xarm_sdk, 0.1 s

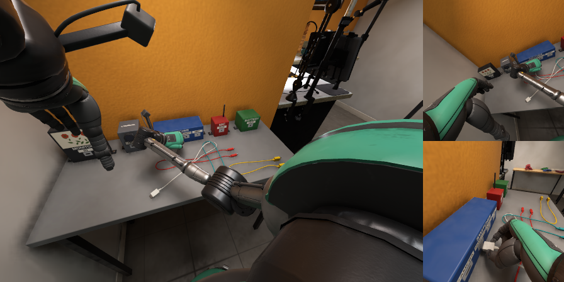R 617 -278 47, 51 -22 -83, -35 -94 3, 6, tips 16 33 124, 15 62 125, 6 45 62, -10 43 56, -22 42 51. L 363 -32 362, 0 0 -100, -100 0 0, 96, tips 15 12 123, 21 -106 124, 4 -106 125, -13 -107 122, -28 -104 102. Base. Head -39 39. Camera 88 -54 549, 57 -49 -66, -63 -78 3
right.set_servo_cartesian([616.9, -278.1, 46.7, 177.9, -33.9, -19.5])
right.set_gripper_position(52)
right.move_thumb(16.1, 32.7, 123.6)
right.move_index(15.4, 61.9, 125.0)
right.move_middle(6.5, 45.4, 62.4)
right.move_ring(-10.0, 42.9, 55.8)
right.move_little(-21.8, 41.7, 51.1)
left.set_servo_cartesian([363.0, -31.6, 361.8, 179.9, 0.0, -89.9])
left.set_gripper_position(850)
left.move_thumb(15.1, 12.0, 123.1)
left.move_index(21.1, -105.7, 124.2)
left.move_middle(4.0, -106.2, 125.3)
left.move_ring(-12.5, -106.9, 121.6)
left.move_little(-28.2, -104.4, 102.2)
base.move(0.0, 0.0, 0.0)
head.move(-39.0, 39.4)

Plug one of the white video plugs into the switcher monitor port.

right.set_servo_cartesian([616.8, -279.8, 46.6, 177.9, -34.0, -19.5])
right.set_gripper_position(0)
right.move_thumb(21.5, 72.1, 102.7)
right.move_index(23.9, 22.5, 102.0)
right.move_middle(6.5, 45.6, 62.4)
right.move_ring(-10.2, 43.7, 55.6)
right.move_little(-21.4, 41.7, 51.2)
left.set_servo_cartesian([363.3, -31.7, 361.7, 179.9, 0.0, -89.9])
